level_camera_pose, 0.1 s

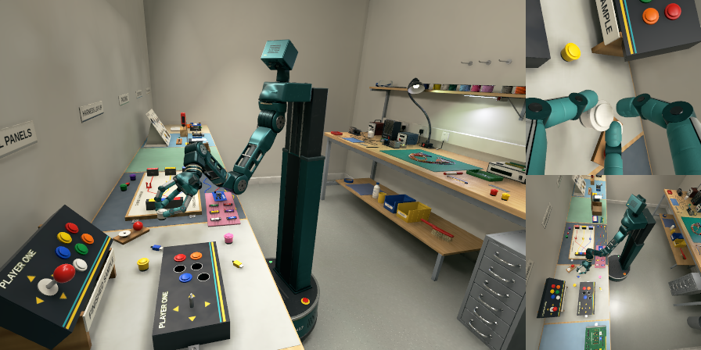R -320 409 812, -60 52 -61, -80 -43 42, 26, tips 0 -27 152, 11 6 147, -21 12 152. Base. Camera 553, 1 33 94, 100 -4 0
R420602453440552439420457542026t500500500i500500500m500500500 B500500500

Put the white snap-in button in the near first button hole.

R429603442445552434417457536012t500509496m512493495
